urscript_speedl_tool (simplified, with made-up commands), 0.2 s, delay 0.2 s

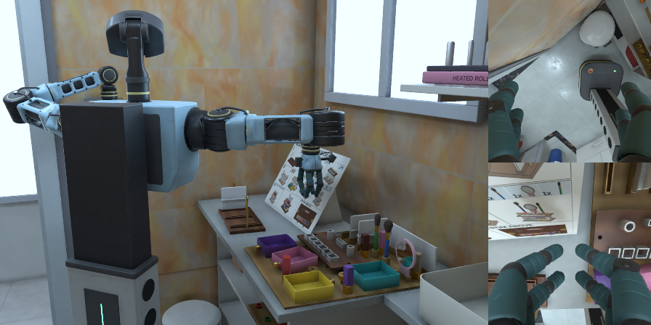R 218 412 1399, 0 100 0, 26 1 -97, 13, tips 19 -15 131, 19 14 131, -19 15 131, -19 -14 131. L -496 239 1588, 0 100 0, 93 0 -36, 112, tips 19 66 131, 19 -66 131, -19 -66 131, -19 66 131. Base. Camera 568, 0 21 98, 100 1 0

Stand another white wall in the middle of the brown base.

right: speedl(in_tool([0.194, 0.209, 0.031, 0.02, 0.01, 0.01]), a=5)
right: rq_move(226)
right: set_thumb([0.000, 0.000, 0.000])
right: set_index([0.000, 0.000, 0.000])
right: set_middle([0.000, 0.000, 0.000])
right: set_ring([0.000, 0.000, 0.000])
left: speedl(in_tool([0.000, 0.000, 0.000, 0.00, 0.00, 0.00]), a=5)
left: rq_move(0)
left: set_thumb([0.000, 0.000, 0.000])
left: set_index([0.000, 0.000, 0.000])
left: set_middle([0.000, 0.000, 0.000])
left: set_ring([0.000, 0.000, 0.000])
set_base([0.000, 0.000, 0.00])
